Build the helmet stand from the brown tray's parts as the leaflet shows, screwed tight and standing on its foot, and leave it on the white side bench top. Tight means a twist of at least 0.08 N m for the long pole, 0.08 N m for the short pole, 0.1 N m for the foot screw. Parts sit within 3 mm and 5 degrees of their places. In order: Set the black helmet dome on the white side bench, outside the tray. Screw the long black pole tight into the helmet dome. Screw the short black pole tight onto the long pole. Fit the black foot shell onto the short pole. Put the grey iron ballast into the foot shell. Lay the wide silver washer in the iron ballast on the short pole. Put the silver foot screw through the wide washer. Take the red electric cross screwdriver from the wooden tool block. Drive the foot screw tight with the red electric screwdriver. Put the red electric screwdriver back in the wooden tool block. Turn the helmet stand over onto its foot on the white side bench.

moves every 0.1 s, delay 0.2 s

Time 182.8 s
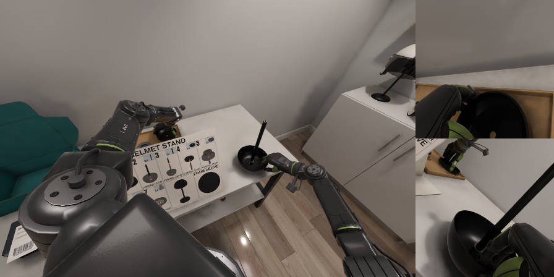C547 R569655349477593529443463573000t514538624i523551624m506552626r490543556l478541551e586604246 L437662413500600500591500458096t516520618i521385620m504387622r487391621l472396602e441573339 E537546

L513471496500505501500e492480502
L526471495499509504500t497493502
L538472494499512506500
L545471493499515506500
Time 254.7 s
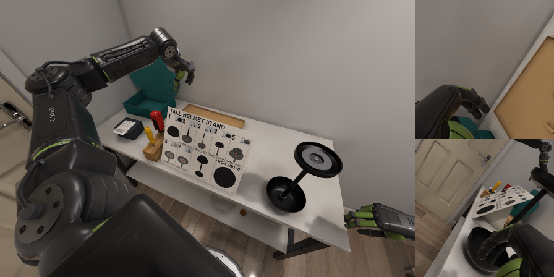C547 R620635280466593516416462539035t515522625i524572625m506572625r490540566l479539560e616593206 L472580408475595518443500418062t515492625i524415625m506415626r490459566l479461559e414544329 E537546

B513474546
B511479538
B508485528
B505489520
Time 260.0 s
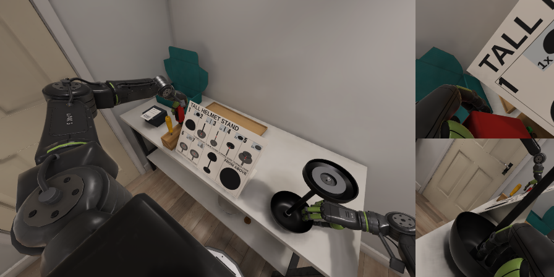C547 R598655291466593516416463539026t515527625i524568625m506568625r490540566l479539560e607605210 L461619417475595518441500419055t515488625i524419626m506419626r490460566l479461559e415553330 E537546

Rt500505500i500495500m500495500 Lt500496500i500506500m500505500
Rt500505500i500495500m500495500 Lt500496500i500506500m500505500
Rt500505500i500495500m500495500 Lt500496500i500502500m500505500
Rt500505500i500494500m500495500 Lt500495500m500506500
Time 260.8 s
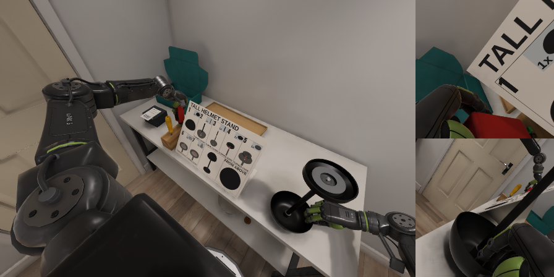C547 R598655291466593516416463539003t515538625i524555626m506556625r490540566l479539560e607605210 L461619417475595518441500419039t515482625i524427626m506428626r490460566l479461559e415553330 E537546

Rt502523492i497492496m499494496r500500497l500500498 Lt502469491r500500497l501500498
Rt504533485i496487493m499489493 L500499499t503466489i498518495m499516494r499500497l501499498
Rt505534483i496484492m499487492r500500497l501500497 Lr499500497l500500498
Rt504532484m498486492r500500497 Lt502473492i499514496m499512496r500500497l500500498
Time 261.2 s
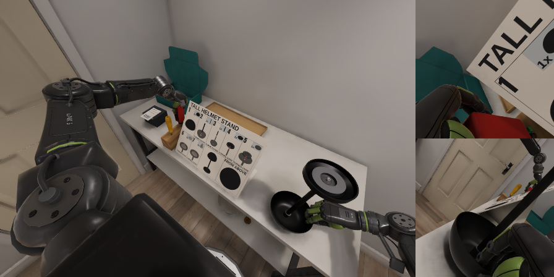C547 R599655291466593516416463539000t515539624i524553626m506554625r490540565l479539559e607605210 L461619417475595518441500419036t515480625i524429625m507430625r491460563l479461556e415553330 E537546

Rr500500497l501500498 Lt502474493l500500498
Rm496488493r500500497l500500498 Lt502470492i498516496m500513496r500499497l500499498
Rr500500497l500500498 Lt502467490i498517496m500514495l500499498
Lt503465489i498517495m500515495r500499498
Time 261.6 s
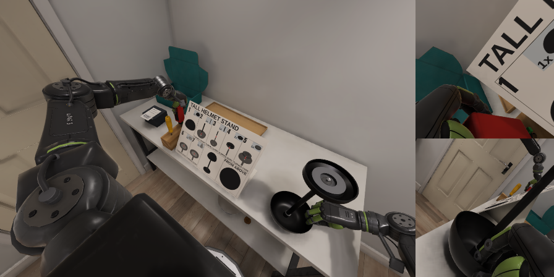C547 R598655291466593516416463539000t517540625i529553625m509553624r490540561l479539556e607605210 L460619417475595518441500419036t515481624i524430625m506430625r490460560l479460553e415553330 E537546

Rt503533483r500501497l500501498 L500498498t502469491i498516496m499514496r500499498l500499499
L500493498t501475494i498513497m499511497
L500486499r499499499l500499499
Ri491484492r500501499l500501499 L500478499t501473493m500511496r499499499
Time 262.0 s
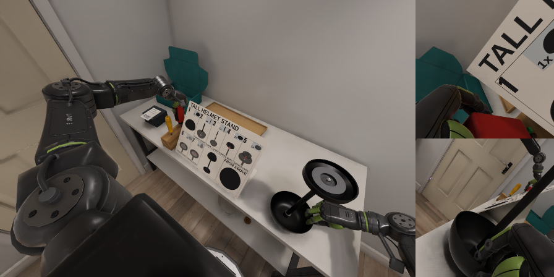C547 R598655291466593516416463539000t517540625i528553625m506553624r490541558l479540553e607605210 L460619417475595518441500419036t515481624i524430626m506430625r490458557l478459551e415553330 E537546

L501473498t502470491i499516496m500513495
L501467498t502467490i498517495m500515494
Ri491483492r499501499l500501499 L501462498t502466489i498518495
L501460498
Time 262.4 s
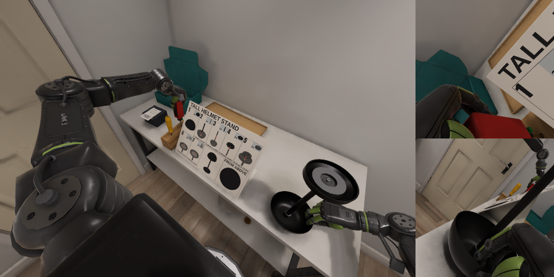C547 R598655291466593516416463539000t517540625i529553625m506553624r490541557l478541552e607605210 L460611417475595518441500419036t516481624i524429626m506430625r490457556l478458551e413552328 E537546

L501461497500501500500
Rt504532484i500485493m499487493r500501500 L501458494500504500500
L502454491500507501500e497491496
L503449487500509500500e497488496
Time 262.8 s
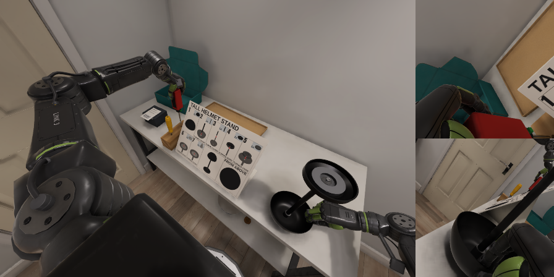C547 R598655290466593516416463539000t515541624i518552625m506554624r490542556l478542551e607605210 L460595416476595518440500420036t515481624i524430626m507430625r490457556l478458551e412549328 E537546

Re502497502 L503446484500511500500
L505447480500511500500
L510450477500510500500
Rt502531485 L517455473500509500500
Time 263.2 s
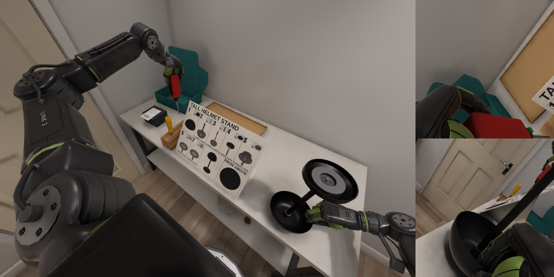C547 R598655291466593516416463539000t517541624i522552625m508554625r490543556l478542551e607605210 L462575411478595522429500429036t515481624i524430626m507430625r490457556l478458551e410545326 E537546

L524460469500509500500
L530467465500507501500
L533473463500505500500
L535477462499505500500
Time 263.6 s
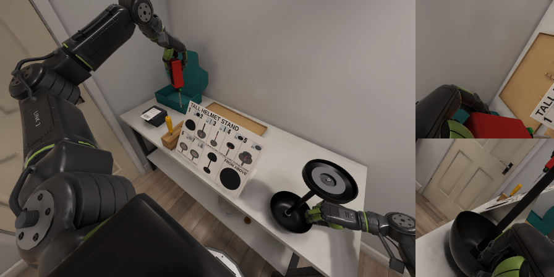C547 R598655291466593516416463539000t516541624i522552625m508554625r490543556l478542551e608604210 L470557400482595525420501440036t515481624i524430626m507430625r490457556l478458551e411542325 E537546

Rt501531484m497486492 L536479462499505500500
L536480462499504500500
L536480462500504500500e514483505
L536480462500504500500
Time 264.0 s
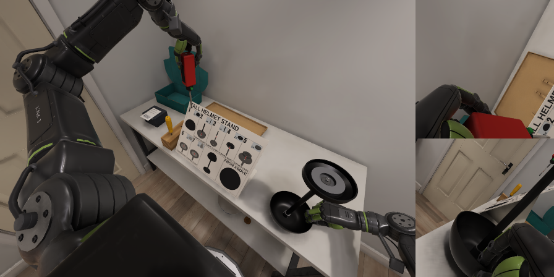C547 R598655291466593516416463539000t516541624i522552625m508554625r490543556l478542551e608604210 L485548385483595526416500445036t515481624i524430626m507430625r490457556l478458551e414538327 E537546

L536481462500504500500
L537481462500505500500
L537483462499505500500
L538485462499505500500e525479505
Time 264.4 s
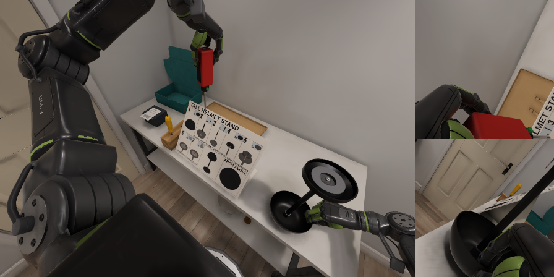C547 R598655291466593516416463539000t516541624i522552625m508554625r490543556l478542551e608604210 L500541369485595527413500450036t515481624i524430626m507430625r490457556l478458550e421531330 E537546

L538488463500505500500e526478503
L539489462500506500500e530479503
Rt500531484i498486493 L539491462500506500500e531481502
L540492463500506499500t504466489m498516494e533482501
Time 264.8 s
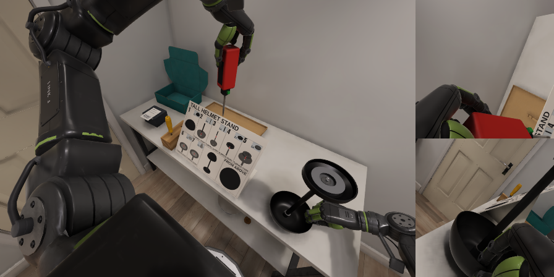C547 R598655291466593516416463539000t516541624i522552625m508554625r490543556l478542551e607604210 L517535354487595528409500457036t515481624i524430626m507430625r490457556l478458550e431522332 E537546

L540493464500506499500e535483500
L539495465500506500500e536483498
L540496464500506500500e538484496
L540495464500506500500e539485494
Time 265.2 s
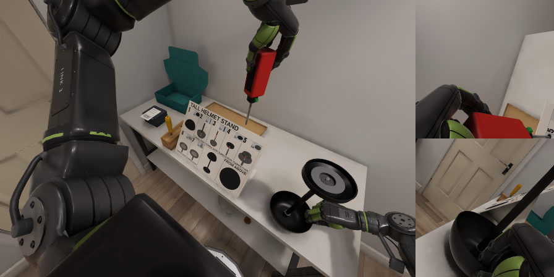C547 R598655291466593516416463539000t516541624i521553625m508554625r490543556l478542551e607604210 L534533339489595529406500466036t516480624i524429626m505430625r490457556l478458550e445514332 E537546

L540495464500506499500e539487492
Rt499530484m497485491 L540495464500507499500e540488490
L539495464500506500500e540489488
L539495465500506500500e540491485
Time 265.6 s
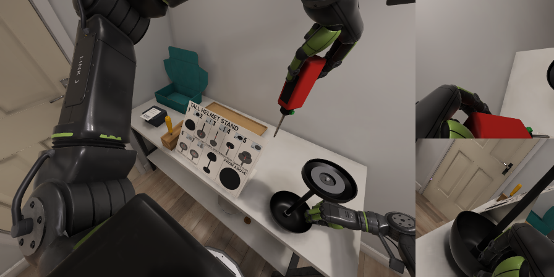C547 R598655291466593516416462539000t516541624i521553625m508554625r490543556l478542551e607604210 L552532324492595530403500475036t516480624i524429626m505430625r490457556l478458550e462507330 E537546

Rt501530485m502486492 L539496464500506499500t502466489m500515494e540493483
R500498500 L538496465500506499500e539495481
L537496467500506499500e538496480
Rt500530485m498484491 L530500472500506499500e531498483
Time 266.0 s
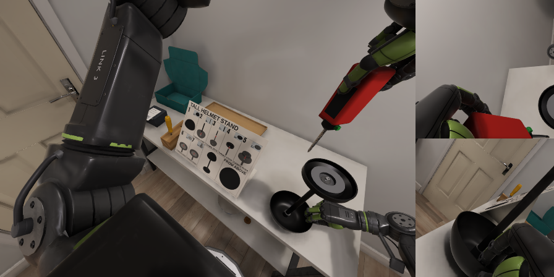C547 R598655291466593516416462539000t515541624i521553625m506554625r490543556l478542551e607604210 L570530309495595531401500484036t516480624i524429626m505430625r490457556l478458550e479503323 E537546

L521504479500504500500
L510511489500502500500
L502515497
L497511500
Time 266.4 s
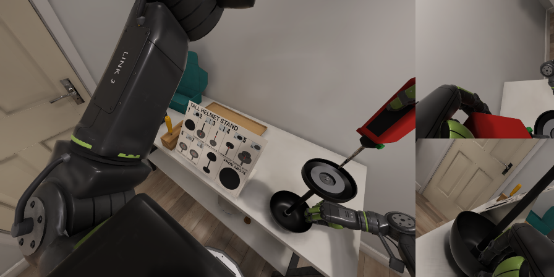C547 R598655291466593516416462539000t514542624i521553625m505554625r490543556l478542551e607604211 L582532298496595531400499490036t516480624i524429626m505430625r490457556l478458550e492502316 E537546

L497502500500500499500t501466489
L498498500
hold
hold
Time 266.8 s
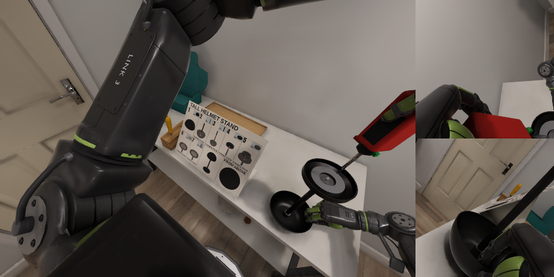C547 R598655291466593516416463539000t514541624i521553625m505554625r490543556l478542551e607604211 L583536298497595531400500491036t516480624i524429626m505430625r490457556l478458550e494503317 E537546

hold
Rt499530485m500485491 L497498500
L496499500
L496499500
Ri499486494m496483490
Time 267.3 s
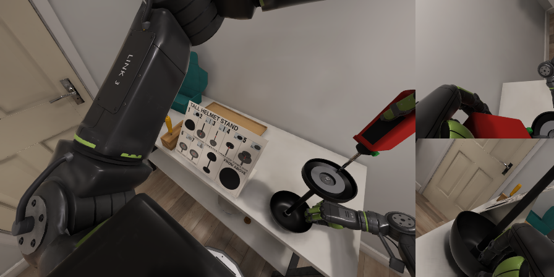C547 R598655291466593516416462539000t514541624i521553625m507554625r490543556l478542551e607604211 L582536298497595531400500491036t515480624i524429626m505430625r490457556l478458550e493503317 E537546

hold
hold
Ri498487495
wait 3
Ri498488495m497483490
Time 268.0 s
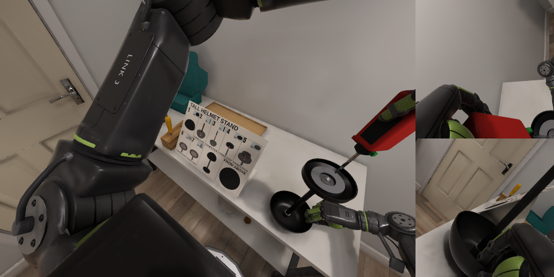C547 R598655291466593516416462539000t514541624i523553626m508554625r490543556l478542551e607604211 L582536298497595531400500491036t515480624i524429626m505430625r490457556l478458550e493503317 E537546

L497500499
L496505498501500499500
Rt500530485i497489495m499485491 L495509498
L495511498501500498500
L496508499
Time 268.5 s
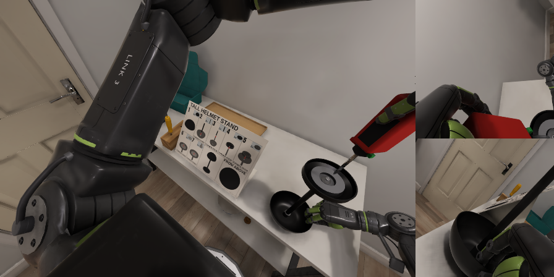C547 R598655291466593516416462539000t514541624i525553626m505554625r490543556l478542551e607604211 L582538298498595532400501491036t515480624i524429626m505430625r490457556l478458550e493504318 E537546

Rm497484490 L497503499
hold
hold
hold
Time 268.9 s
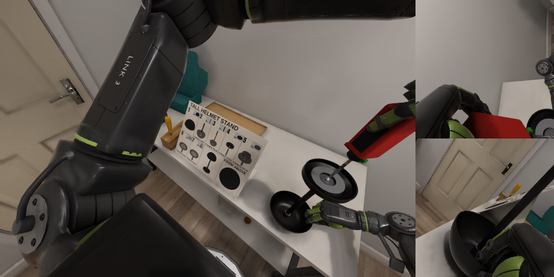C547 R598655291466593516416462539000t514541624i525554626m508554625r490543556l478542551e607604210 L581542297499595532400502491036t515480624i524429626m505430625r490457556l478458550e492505319 E537546

hold
hold
Rt501530485m497483490
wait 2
Rt502530485m499485491 L499499500
L500500501t500466489
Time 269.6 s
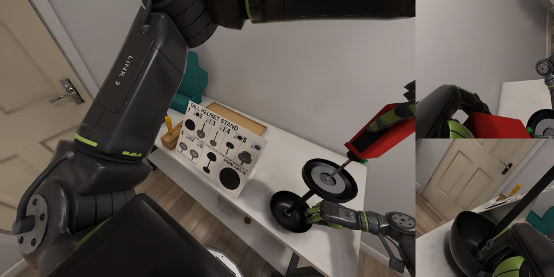C547 R598655291466593516416462539000t514541624i525554626m506554625r490543556l478542551e607604211 L581542297499595532400502491036t515480624i524429626m505430625r490457556l478458550e492505319 E537546

L499502501
L498502500
L498502500
L498502500
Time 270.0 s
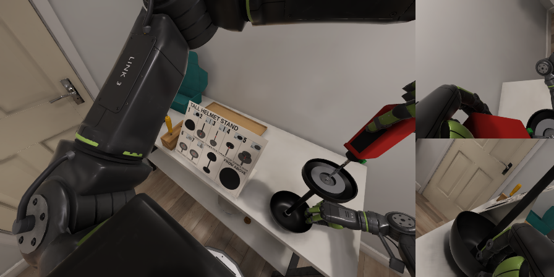C547 R598655291466593516416462539000t514541624i525554626m505554625r490543556l478542551e607604211 L581543298499595532400502491036t514480624i524430626m505430625r490457556l478458550e492505320 E537546

Ri496488495m501486492 L498501500
hold
Lt503466489m500516494
Ri496487494m504488493
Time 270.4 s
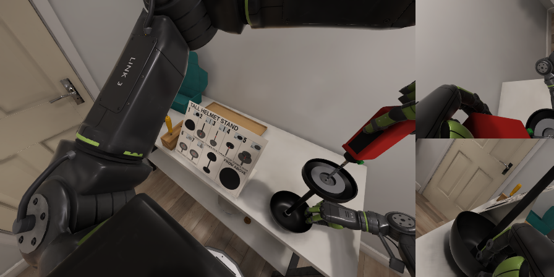C547 R598655291466593516416462539000t514541624i525554626m502554625r490543556l478542551e607604211 L581544298499595532400503491036t513480624i524430626m505429625r490457556l478458550e492506320 E537546

hold
Ri496486494m502486492 L498498499
Rt501529486m499484491 L498496499
L499495499
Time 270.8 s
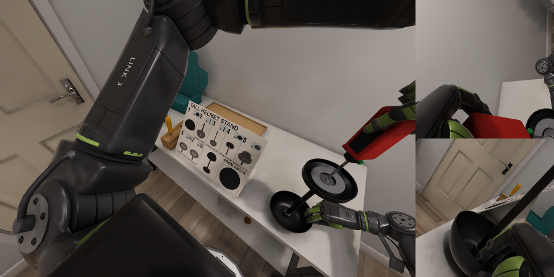C547 R598655291466593516416462539000t515542624i525554626m506554625r490543556l478542551e607604211 L581544298499595532400502491036t514480624i524430626m506429625r490457556l478458550e492506320 E537546

Rm501485492 L500494499
Lt504466489i498517495
Rm498484491
Rm495483490
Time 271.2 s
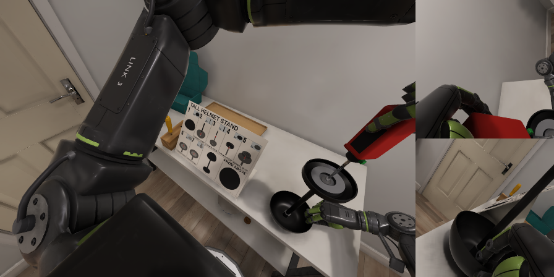C547 R598655291466593516416462539000t516541624i526554626m509554625r490543556l478542551e607604211 L582543298499595532400502491036t514480624i524430626m506429625r490457556l478458550e492506320 E537546

hold
Rm498484491
L498498500
L498499501
L498501500
L498501500
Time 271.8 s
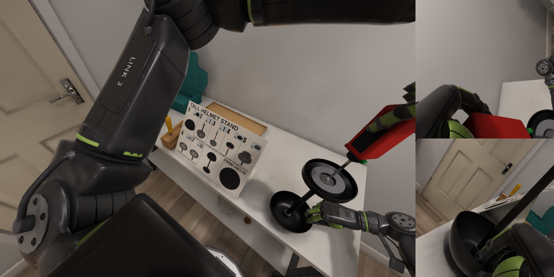C547 R598655291466593516416462539000t515541624i526554626m507554625r490543556l478542551e607604210 L582543298499595532400502491036t514480624i524430626m506429625r490457556l478458550e492505320 E537546

L498501499
L498501499
hold
Lt505466489
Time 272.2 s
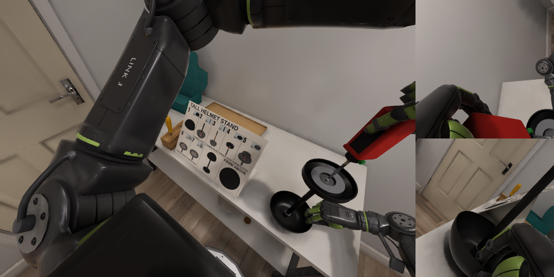C547 R598655291466593516416462539000t515541624i526554626m507554625r490543556l478542551e607604210 L582544298499595532400502491036t514480624i524430626m506429625r490457556l478458550e492506320 E537546

L498498500
hold
Rt502529486
Ri494485494 L498499499
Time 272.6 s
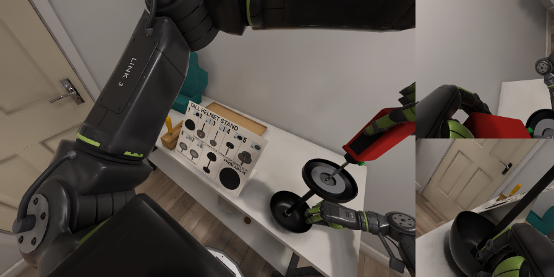C547 R598655291466593516416462539000t515541624i526554626m507554625r490543556l478542551e607604211 L582544298499595532400502491036t515480624i524430626m506430625r490457556l478458550e493506320 E537546

L498500499
Ri495484493 L498501499
L498502500
Ri498483492 L498503500
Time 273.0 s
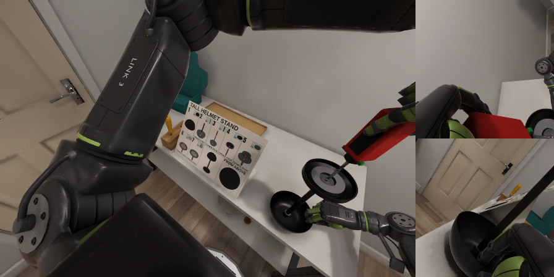C547 R598655291466593516416462539000t515541624i522553626m506554625r490543556l478542551e607604211 L582545298499595532400502491036t515480624i524430626m506430625r490457556l478458550e493506320 E537546

L498504500
hold
L499504500
hold
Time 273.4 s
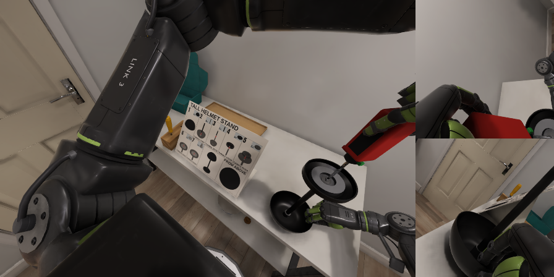C547 R598655291466593516416462539000t515541624i523553626m506554625r490543556l478542551e607604211 L582545298500595533400503491036t515480624i524430626m506430625r490457556l478458550e493506321 E537546

hold
L498504500
hold
L498504500
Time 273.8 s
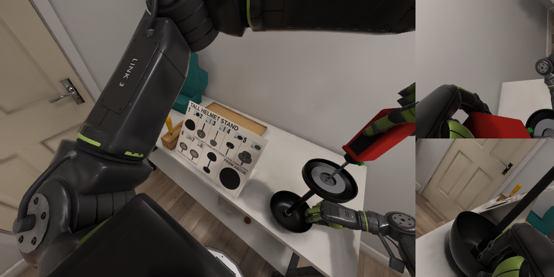C547 R598655291466593516416462539000t515541624i523553626m506554625r490543556l478542551e607604211 L582545298500595533400503491036t515480624i524430626m506430625r490457556l478458550e493507321 E537546

hold
L498504500
hold
L498504500
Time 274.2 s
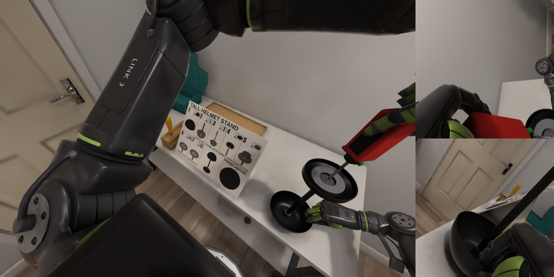C547 R598655291466593516416462539000t515541624i523553626m506554625r490543556l478542551e607604211 L582545298500595533400503491036t515480624i524430626m506430625r490457556l478458550e493507321 E537546

hold
hold
L498504500
hold
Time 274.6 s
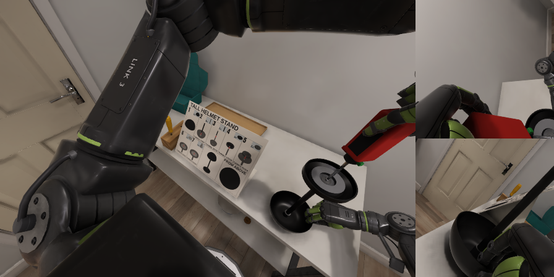C547 R598655291466593516416462539000t515541624i523553626m506554625r490543556l478542551e607604211 L582545298500595533400503491036t515480624i524430626m506430625r490457556l478458550e493507321 E537546

hold
hold
hold
hold
